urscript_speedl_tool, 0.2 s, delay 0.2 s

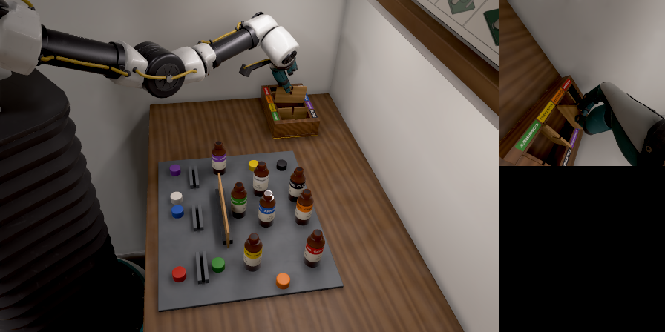R 128 628 1041, 39 91 11, -23 -1 97, 0, tips 15 38 123, 23 52 124, 6 50 125, -10 43 56, -22 42 51. Base. Camera 735, 2 67 74, 100 -3 0

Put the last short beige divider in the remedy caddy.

speedl(in_tool([0.012, 0.004, 0.012, 0.00, -0.12, 0.00]), a=5)
rq_move(255)
set_thumb([0.000, 0.000, 0.000])
set_index([0.000, 0.000, 0.000])
set_middle([0.000, 0.000, 0.000])
set_ring([0.000, 0.000, 0.000])
set_little([0.000, 0.000, 0.000])
set_base([0.000, 0.000, 0.00])
